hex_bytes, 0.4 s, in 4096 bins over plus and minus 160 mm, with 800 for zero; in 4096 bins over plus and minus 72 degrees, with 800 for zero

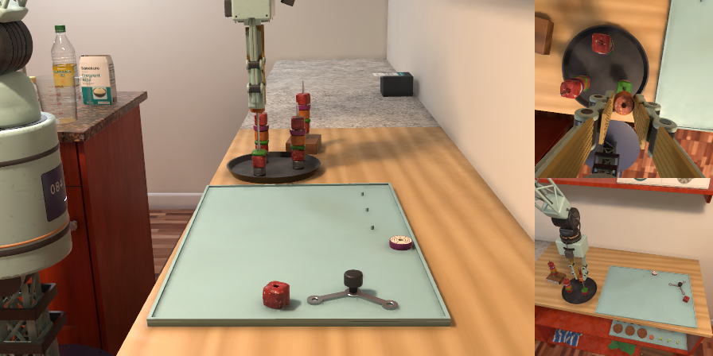R -29 240 1371, 0 100 0, -8 0 -100, 31. Base. Camera 1308, -1 30 95, 100 3 0

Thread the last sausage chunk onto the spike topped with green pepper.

7FC800B02800800800D57800800800
